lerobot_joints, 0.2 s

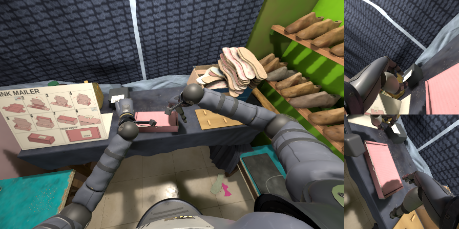R joints 55 37 -63 109 41 -78 33, 539 -114 875, 0 -15 -99, 89 45 -7, 96, tips 15 -12 123, 21 106 124, 3 106 125, -13 107 122, -27 101 104. L joints 18 12 -35 105 -40 -60 42, 620 134 885, 63 27 -73, -76 4 -64, 10, tips 15 -29 124, 15 -65 125, 6 -44 74, -10 -40 66, -22 -39 60. Torso joints 669. Base. Head -10 50. Camera 126 -14 1377, 63 -11 -77, -17 -98 0
{"right_j1.pos": 55.2, "right_j2.pos": 37.2, "right_j3.pos": -63.4, "right_j4.pos": 109.5, "right_j5.pos": 40.8, "right_j6.pos": -78.5, "right_j7.pos": 33.3, "right_grip.pos": 100, "right_thumb_x.pos": 14.6, "right_thumb_y.pos": -12.1, "right_thumb_z.pos": 122.7, "right_index_x.pos": 20.7, "right_index_y.pos": 105.9, "right_index_z.pos": 124.1, "right_middle_x.pos": 3.5, "right_middle_y.pos": 106.4, "right_middle_z.pos": 125.3, "right_ring_x.pos": -12.8, "right_ring_y.pos": 106.5, "right_ring_z.pos": 121.9, "right_little_x.pos": -27.4, "right_little_y.pos": 101.2, "right_little_z.pos": 103.9, "left_j1.pos": 17.7, "left_j2.pos": 12.1, "left_j3.pos": -34.6, "left_j4.pos": 105.1, "left_j5.pos": -40.0, "left_j6.pos": -59.7, "left_j7.pos": 42.5, "left_grip.pos": 11, "left_thumb_x.pos": 14.7, "left_thumb_y.pos": -28.8, "left_thumb_z.pos": 124.2, "left_index_x.pos": 15.0, "left_index_y.pos": -64.7, "left_index_z.pos": 125.1, "left_middle_x.pos": 6.4, "left_middle_y.pos": -43.8, "left_middle_z.pos": 74.2, "left_ring_x.pos": -9.6, "left_ring_y.pos": -40.3, "left_ring_z.pos": 66.1, "left_little_x.pos": -21.6, "left_little_y.pos": -39.0, "left_little_z.pos": 59.6, "t1.pos": 669.4, "forward.pos": 0.0, "left.pos": 0.0, "turn_left.pos": 0.0, "pan.pos": -10.1, "tilt.pos": 49.9}

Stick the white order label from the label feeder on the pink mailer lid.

{"right_j1.pos": 55.2, "right_j2.pos": 37.2, "right_j3.pos": -63.4, "right_j4.pos": 109.5, "right_j5.pos": 40.8, "right_j6.pos": -78.5, "right_j7.pos": 33.2, "right_grip.pos": 100, "right_thumb_x.pos": 14.7, "right_thumb_y.pos": -12.2, "right_thumb_z.pos": 122.7, "right_index_x.pos": 20.8, "right_index_y.pos": 106.1, "right_index_z.pos": 124.2, "right_middle_x.pos": 3.5, "right_middle_y.pos": 106.6, "right_middle_z.pos": 125.2, "right_ring_x.pos": -12.8, "right_ring_y.pos": 106.7, "right_ring_z.pos": 121.8, "right_little_x.pos": -28.1, "right_little_y.pos": 104.2, "right_little_z.pos": 101.8, "left_j1.pos": 20.9, "left_j2.pos": 12.9, "left_j3.pos": -36.1, "left_j4.pos": 97.1, "left_j5.pos": -45.3, "left_j6.pos": -57.5, "left_j7.pos": 51.2, "left_grip.pos": 11, "left_thumb_x.pos": 14.8, "left_thumb_y.pos": -28.4, "left_thumb_z.pos": 124.3, "left_index_x.pos": 14.7, "left_index_y.pos": -65.3, "left_index_z.pos": 125.2, "left_middle_x.pos": 6.3, "left_middle_y.pos": -43.7, "left_middle_z.pos": 73.7, "left_ring_x.pos": -9.7, "left_ring_y.pos": -40.3, "left_ring_z.pos": 65.6, "left_little_x.pos": -21.3, "left_little_y.pos": -39.0, "left_little_z.pos": 59.1, "t1.pos": 669.6, "forward.pos": 0.0, "left.pos": 0.0, "turn_left.pos": 0.0, "pan.pos": -10.1, "tilt.pos": 49.9}
